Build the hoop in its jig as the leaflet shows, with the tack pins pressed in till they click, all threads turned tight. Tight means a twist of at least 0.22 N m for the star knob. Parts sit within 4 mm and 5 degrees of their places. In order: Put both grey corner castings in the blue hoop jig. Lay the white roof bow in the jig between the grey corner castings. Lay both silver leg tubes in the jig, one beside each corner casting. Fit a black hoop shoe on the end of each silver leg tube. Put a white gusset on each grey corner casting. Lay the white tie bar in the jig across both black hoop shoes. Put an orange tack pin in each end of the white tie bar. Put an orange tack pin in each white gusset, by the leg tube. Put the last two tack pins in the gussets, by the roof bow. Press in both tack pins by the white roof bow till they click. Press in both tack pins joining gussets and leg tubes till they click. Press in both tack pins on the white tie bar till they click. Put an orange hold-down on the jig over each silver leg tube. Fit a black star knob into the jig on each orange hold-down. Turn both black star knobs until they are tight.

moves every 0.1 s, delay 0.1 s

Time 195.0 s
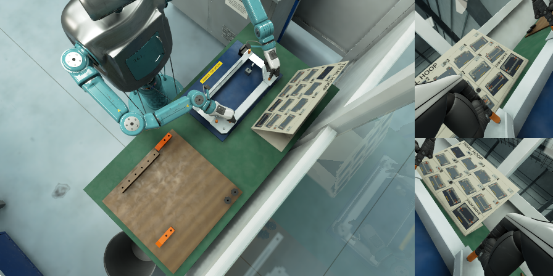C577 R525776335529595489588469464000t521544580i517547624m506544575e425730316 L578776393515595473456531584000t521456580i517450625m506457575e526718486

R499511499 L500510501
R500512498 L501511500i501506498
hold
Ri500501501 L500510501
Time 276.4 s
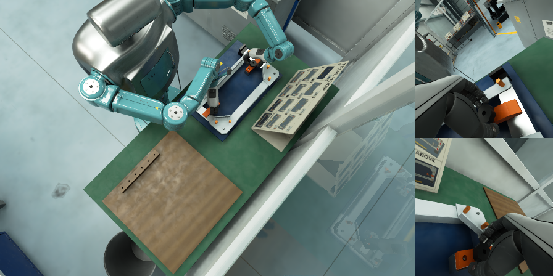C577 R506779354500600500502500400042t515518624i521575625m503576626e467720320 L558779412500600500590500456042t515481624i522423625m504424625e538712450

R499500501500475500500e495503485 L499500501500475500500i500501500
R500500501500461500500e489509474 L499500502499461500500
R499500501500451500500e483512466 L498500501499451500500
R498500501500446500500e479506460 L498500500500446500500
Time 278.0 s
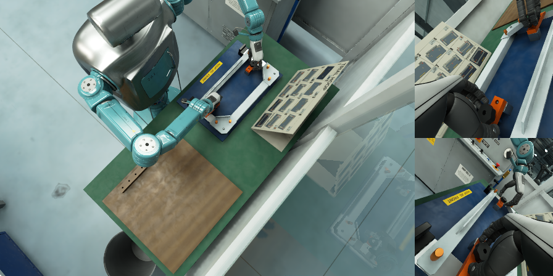C577 R504779354500600499562501579043t515518624i521575625m504576626e446703285 L556779412500600501459499591042t515482624i521425626m504424625e516710495

R500501498500464500500e502546506 L501500498500465500500
R500500499500462500500 L501499498500462500500
R500500499500457500500 L502499499500457500500
R501500499500450500500 L502500499500450499500e523504473
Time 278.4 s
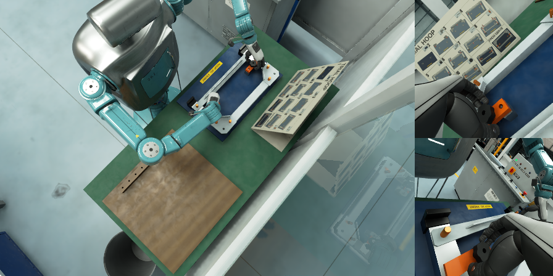C577 R504779353500600500516500599043t515518624i521575625m504576626e448719287 L556779411499600501420499560042t515482624i521425626m504424625e517710493

R501501499500446500500 L502500498500446499500
R502500499500445499500 L502500499500445499500
R502500499499445499500 L502500500500444500500e527505451
R502500499498445500500t500501500m500498500 L502500500501444500500i500502500m500501500
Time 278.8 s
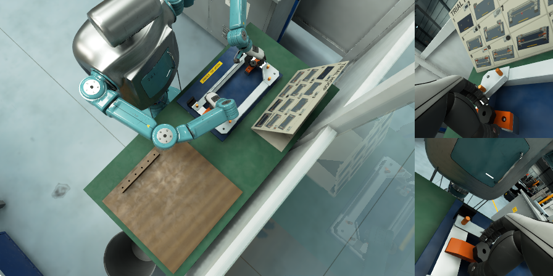C577 R505779353500600502443499582043t515518624i521575625m504576626e460722303 L557779410500600499401500488042t515482624i521425626m504424625e528713479

R502500499498452500500t500507500i500494500m500493500e520490547 L501500500501452500500t500494501i500507500m500507500
R502500499498462499500t500511500i500489500m500489500 L500501500501463501500t500489501i500511500m500511500
R501500499498477499500t500505499i500497500m500498499 L500500501501477501500t500495499i500504499m500502499
Rt501512497i499494498m500497498 Lt501486496i499510497m500505498
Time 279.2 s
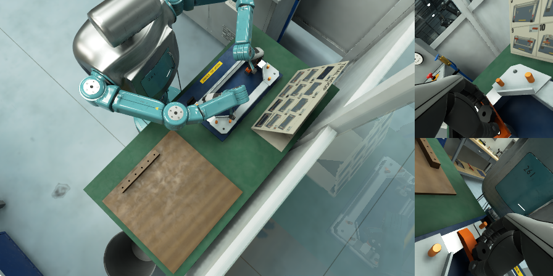C577 R505779353499600501404499527032t515523624i521570625m504570626e468719322 L558779411500600499432500427031t515477625i521431626m504430626e535716463

Rt502522493i499489496m500494497 Lt502477493i499514496m500508497
Rt501516496i499490498m500494498 Lt502479494m500507498
Rt501517496i500490498m500493498 Lt501483495i500511497
Rt502519495i500488497 L499500500500501500500
R500500500500509500500t502522493i500486496m501492497 L499500500500509500500t501482495
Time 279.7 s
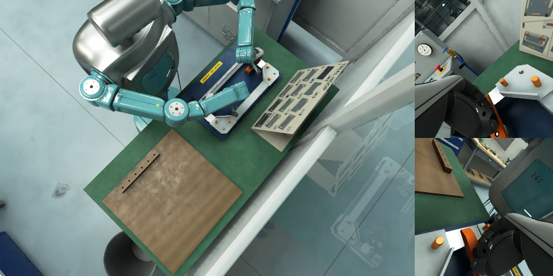C577 R505779353500600500402500520028t515526624i521569625m504570625e469719324 L558779411500600500438500422026t515474624i521434625m504432625e535716461

R499500500500521500500t502522493 L499500500500521500500t501483496
R499500500500535499500t503524492i499484495m501489497 L499500500500535500500t501483495i499511497
R498500500500547500500t503518495i499488497m500491498e482504455 L498500500500547500500t501480494i499513496m501507498e486490538
R498500500501554500500t504520495i499487497 L498500500500553500500t501477493i499514496
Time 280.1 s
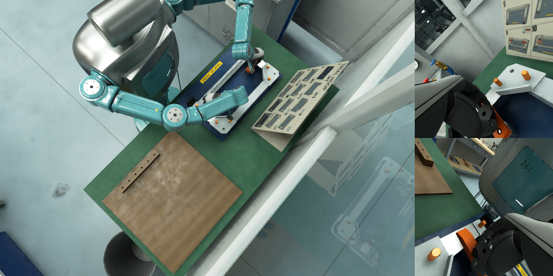C577 R505779353500600500412500547027t514527624i522568625m504570625e466720317 L558779410500600500418500443026t516474624i522434625m504432625e533715467

R499500500501555500500t504523493i499485496m500490497 L498500501500555501500t501475492i499516495m501508497
R499500501500555500500t504525492i499484495e467502452 L498500501500556501500
R499500501500555500500 L498500502499556500500t501476492
R499500501501551500500e471492465 L498500502499550500500
